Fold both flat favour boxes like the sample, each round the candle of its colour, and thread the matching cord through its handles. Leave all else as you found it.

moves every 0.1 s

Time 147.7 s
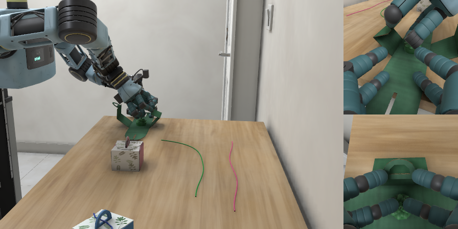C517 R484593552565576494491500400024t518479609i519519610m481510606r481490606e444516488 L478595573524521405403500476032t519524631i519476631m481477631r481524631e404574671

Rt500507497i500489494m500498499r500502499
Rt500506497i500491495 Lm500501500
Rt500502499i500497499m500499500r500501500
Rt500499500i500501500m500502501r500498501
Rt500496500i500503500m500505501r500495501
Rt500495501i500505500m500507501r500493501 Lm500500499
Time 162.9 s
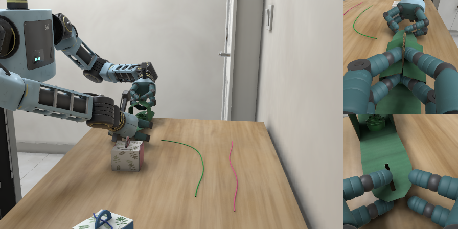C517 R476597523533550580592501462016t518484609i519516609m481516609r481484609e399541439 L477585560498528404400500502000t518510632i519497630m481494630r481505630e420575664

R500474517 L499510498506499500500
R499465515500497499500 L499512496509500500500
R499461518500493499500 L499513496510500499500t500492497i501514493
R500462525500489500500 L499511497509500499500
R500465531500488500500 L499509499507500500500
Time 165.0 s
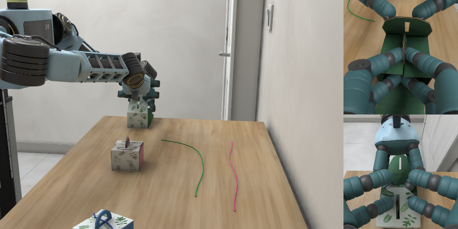C517 R476576557507550586600500492016t518484609i519516609m481516609r481484609e423536452 L476591559499543410400500501000t518510632i519498629m481495630r481505630e424572664

R495504507
R497503506
R499502504
R499501502
hold
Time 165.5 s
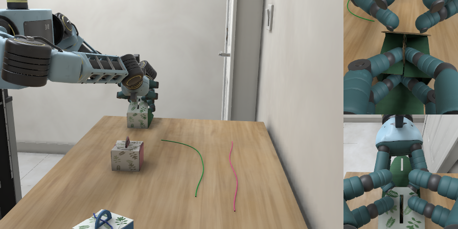C517 R475577558507550586600500492016t518484609i519516609m481516609r481484609e424536452 L476591559499543410400500501000t518510632i519498629m481495630r481505630e424572664

hold
R499500501 L498500500
R499501502501499499500
R499502503
R499502503
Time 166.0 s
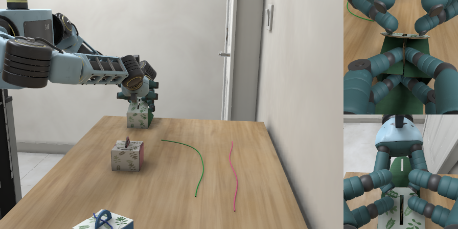C517 R475578559507549587600500493016t518484609i519516609m481516609r481484609e424537453 L476591559499543410400500501000t518510632i519498629m481495630r481505630e424572664

R499503504500500500500
R500504505
R500505505
R500505505
hold
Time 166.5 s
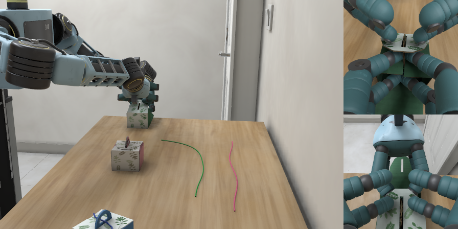C517 R475580561507550587600500493016t518484609i519516609m481516609r481484609e425537454 L476591559499543410400500501000t518510632i519498629m481495630r481505630e424572664

R499502502
hold
hold
hold
L499499500t501486493i499520487m500519489r500481488
R499499500499501500500 Lt500495498i500507496m500507497r500493497
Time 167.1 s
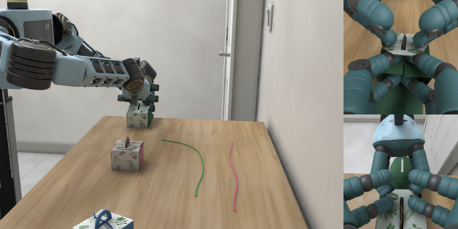C517 R475580561507550587600500493016t518484609i519516609m481516609r481484609e425538454 L476591559499543410400500501000t518510632i519498629m481495630r481505630e424572664

L499498500t500501500i500499500m500499500r500501500
L499498501t500503500i500497500m500497500r500503500
R499500500500500500500 L500497506t500505500i500495500m500495500r500505500
L500497512t500507499i500488500m500493500r500508500
L501495520i500489501m500493500
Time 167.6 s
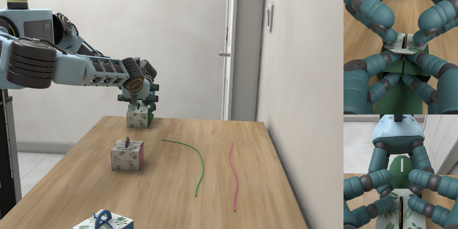C517 R476580561507550586600500492016t518484609i519516609m481516609r481484609e426537454 L476591560499543410400500501007t518515632i519492630m481489630r481511631e423572665

R499501501 L501494527t501501499m500495500
R499502502 L502495533501499500500i500497501m500497501r500503500
R499504503 L503497537503498500500
R499506503 L504501544504495500500
R499508503 L504503549504491500500
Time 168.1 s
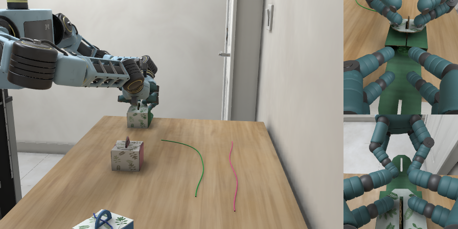C517 R476581562507550586600500492016t518484609i519516609m481516609r481484609e426538455 L478589574501545411400500498016t519517631i519484631m481484631r481516631e418566673

R499508503 L503506551504487500500
R499508503 L502508550504484500500e474461528
R499507502 L502511543503486500500e478463523
R499506501 L502512535502489500500e484471516
R499505500 L501509522
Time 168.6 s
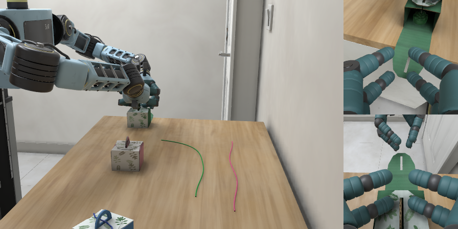C517 R476584563507550586600500492016t518484609i519516609m481516609r481484609e427540456 L480593594518549415402500479016t519517631i519484631m481484631r481516631e408552683

L500505511501497500500
R499502500
hold
hold
Rr500500501
hold
hold
Rm500500501
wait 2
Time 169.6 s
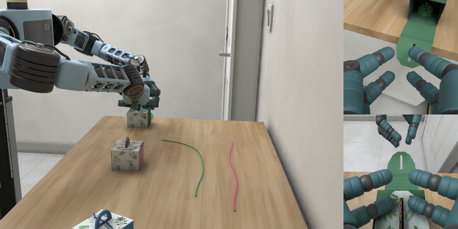C517 R476585563507550586600500492016t518484609i519516609m481516609r481484609e427540456 L480594597520550416403500477016t519517631i519484631m481484631r481516631e407550684

R499497498t500490501i500510501m500511502r500488502 L498499501500500501500
R499493494501501500500m500514502r500486502 L497499502
R498490481503502500500i500508501m500514502r500486502
R497490467506504499500m500506500r500494500
R495494456m500500499r500499500e467506474
